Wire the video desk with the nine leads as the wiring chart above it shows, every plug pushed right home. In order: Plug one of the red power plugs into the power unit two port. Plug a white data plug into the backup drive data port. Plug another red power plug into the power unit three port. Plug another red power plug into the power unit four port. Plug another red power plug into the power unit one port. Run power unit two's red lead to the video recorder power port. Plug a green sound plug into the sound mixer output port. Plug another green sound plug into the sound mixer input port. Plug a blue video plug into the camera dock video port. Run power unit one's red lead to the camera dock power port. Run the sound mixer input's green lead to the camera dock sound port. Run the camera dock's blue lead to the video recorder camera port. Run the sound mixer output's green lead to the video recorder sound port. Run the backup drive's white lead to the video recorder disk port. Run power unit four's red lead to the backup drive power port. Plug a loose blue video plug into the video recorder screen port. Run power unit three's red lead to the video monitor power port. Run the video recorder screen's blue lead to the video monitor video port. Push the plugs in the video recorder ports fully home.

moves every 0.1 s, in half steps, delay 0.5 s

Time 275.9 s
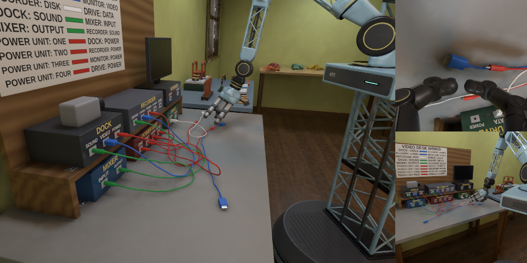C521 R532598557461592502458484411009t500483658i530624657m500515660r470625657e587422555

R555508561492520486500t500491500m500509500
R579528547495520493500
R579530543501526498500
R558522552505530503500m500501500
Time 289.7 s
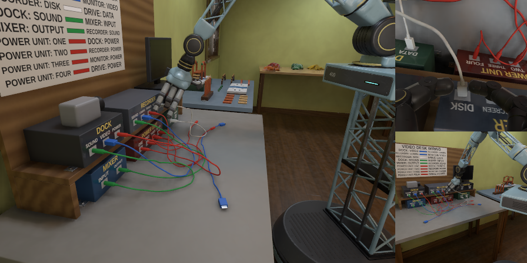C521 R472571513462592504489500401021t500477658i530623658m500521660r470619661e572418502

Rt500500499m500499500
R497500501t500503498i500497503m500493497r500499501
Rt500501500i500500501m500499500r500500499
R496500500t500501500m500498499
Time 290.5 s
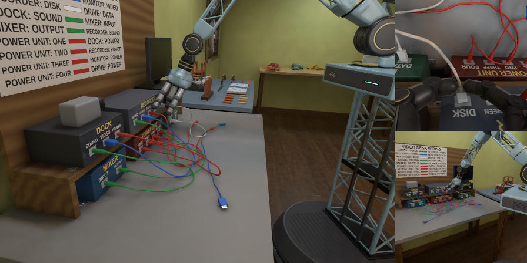C521 R473573512465594496484490402006t500483657i530624658m500512659r470623658e572419515

R483496502i500503497r500503497
R483496502r500501499
R482496503
R483496502t500498500m500505503
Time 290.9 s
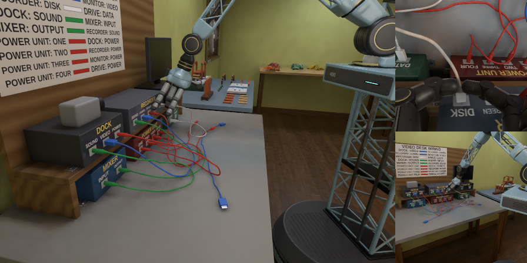C521 R472572511465594496484490402005t500484657i530622660m500512659r470621660e572420514

R496496500t500494500m500508503
R505498499t500494500m500510503
R506500497t500496500m500509503
R506502497t500499500m500503501
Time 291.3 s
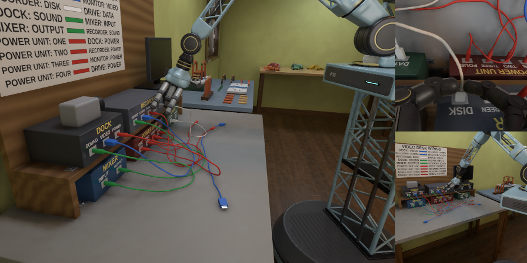C521 R472572511466594496484490402006t500484658i530625657m500513659r470625657e571420514

Rm500498499
Rm500497498
R500498500
R508486498m500498499
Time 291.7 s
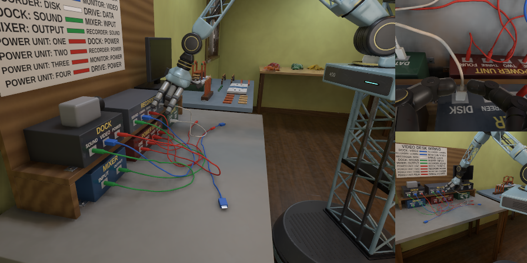C521 R472572511465594496484490402019t500479658i530625657m500521662r470625657e572419514

R518470497t500498500m500502500
R532452497500510496500t500496500m500503500
R542446503500520491500
R546458512501528487500t500498500
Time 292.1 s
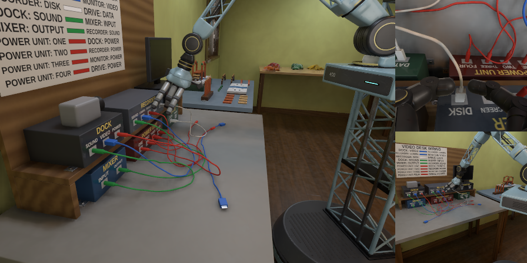C521 R473572511465594496484490402018t500479658i530625657m500520660r470625657e572419514

R546478524502532485500
R545496535501536487500
R544506539501536487500
R550512545501536487500
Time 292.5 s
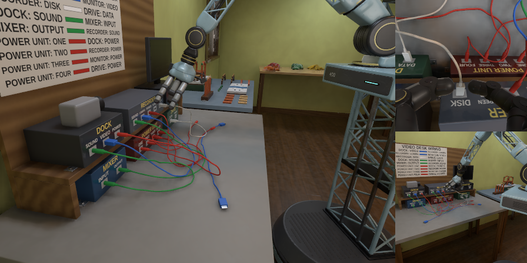C521 R479563511467594498477490403022t500476658i530625657m500522660r470625657e578411510

R552516546500536488500
R559520550500538488500
R564524553500536488500
R572526555500536491500
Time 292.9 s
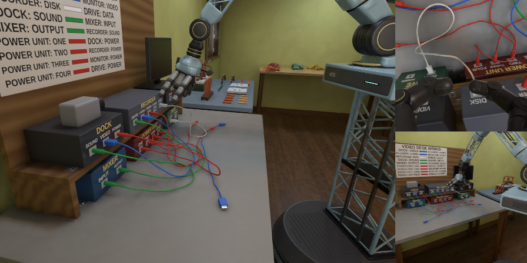C521 R489561517477597505453493412024t500475658i530625657m500522660r470625657e581407502

R577528558500536493500
R576526557501538494500
R568526555503538495500
R555526545504536493500
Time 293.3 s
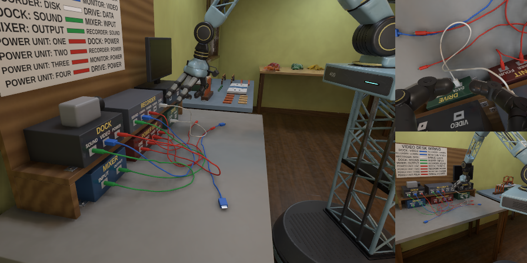C521 R501565527486599510431497428024t500475658i530625657m500522660r470625657e581407501

R544524539504536493500
R532522537505538496500
R523520532505538496500
R516518528506536494500
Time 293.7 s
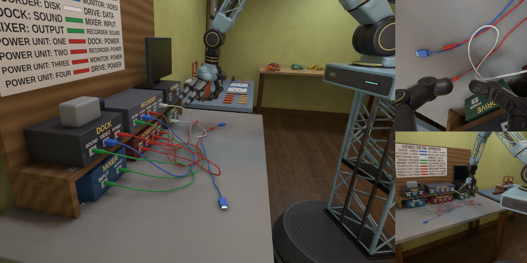C521 R517571539493599513413500450024t500475658i530625657m500522660r470625657e581407501

R513518526506536494500e472534468
R509520524506536494500e471536470
R508522523506536494500e468538475
R503524523505536496500e468540479
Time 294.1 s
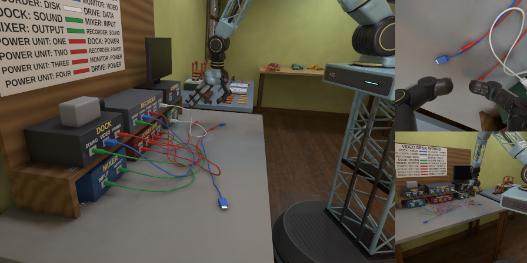C521 R525575547501599516403505476024t500475658i530625657m500522660r470625657e578411499

R501528522506538494500e466546483
R502534517506536494500e463554484
R499542513506534494500
R500550512506526494500
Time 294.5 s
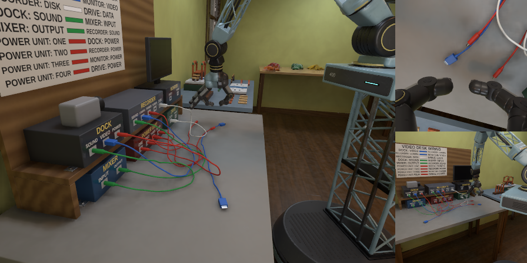C521 R527579552509598518400509503024t500475658i530625657m500522660r470625657e571418493

R499550506505518496500
R501532503
hold
R500500500500500500500
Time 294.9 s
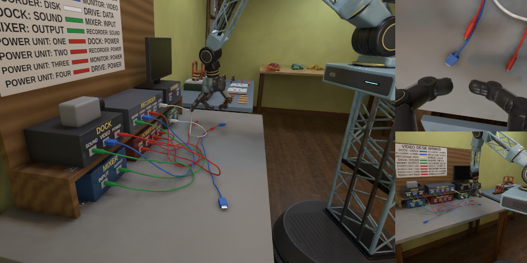C521 R528587556519597518405513530024t500475658i530625657m500522660r470625657e564429490

hold
hold
hold
hold
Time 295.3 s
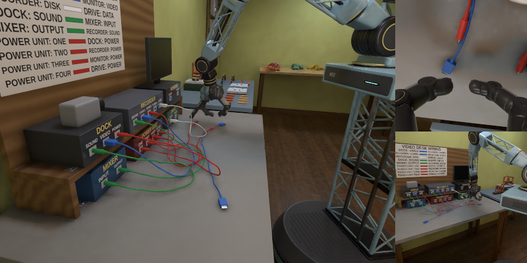C521 R528594557522596519408514538024t500475658i530625657m500522660r470625657e560437489

R500498500
hold
R500498500
hold
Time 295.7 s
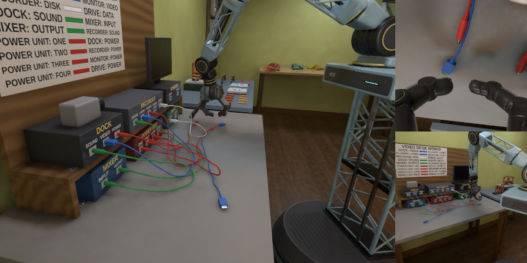C521 R528594557522596519409514538024t500475658i530625657m500522660r470625657e559437489

hold
R504518498
R510536494
R528532491
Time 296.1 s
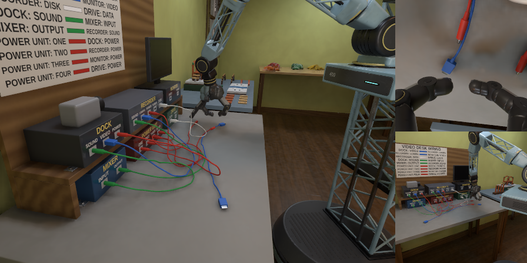C521 R528593557522596519409514538024t500475658i530625657m500522660r470625657e560437489

R547514486
R558502483
R556496483502500501500t500502500m500498500
R524478491509500508500t500503499i500498502m500497499r500499501
R489462499518498513500t500505498i500493506m500493497r500495504
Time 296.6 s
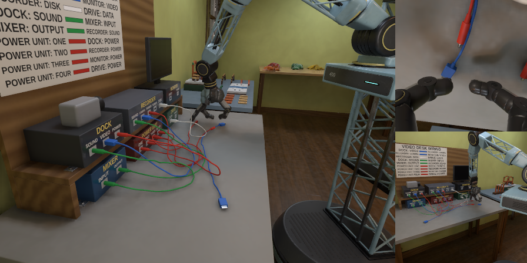C521 R530599556523596519409514538024t500475658i530625657m500522660r470625657e558439489

R451476502520498514500t500501500i500500501m500499500r500500499
R426500504516496512500t500499501i500502498m500502501r500502498
R414514506515496511500
R414514506513496510500
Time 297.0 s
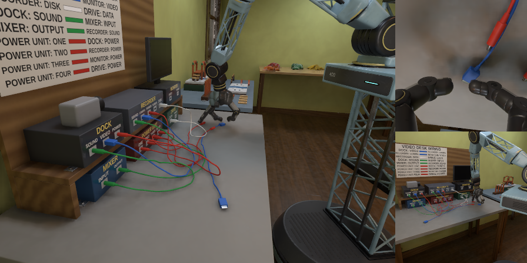C521 R540598553521596520408513538022t500476658i530625656m500521660r470625657e561435488

R420514503513498510500
R431514504511498509500
R460508502e492532474
R486502501502498504500e499512486
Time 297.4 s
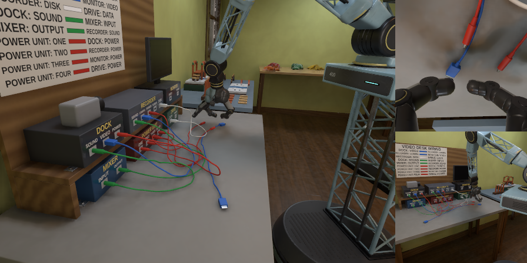C521 R526595555511594533407498537019t500478658i530624657m500520660r470625656e561438476

Re501500494
hold
hold
hold
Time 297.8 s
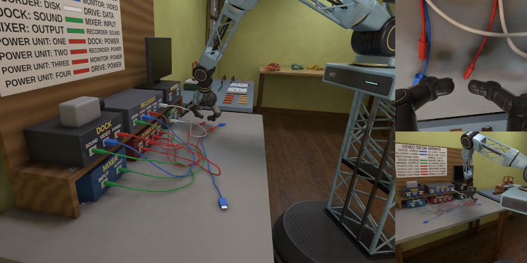C521 R512598556506592540407491535020t500477658i530625657m500521660r470625656e558447469

hold
R497492501500510500500
R495486501500520500500
R493484500500526500500
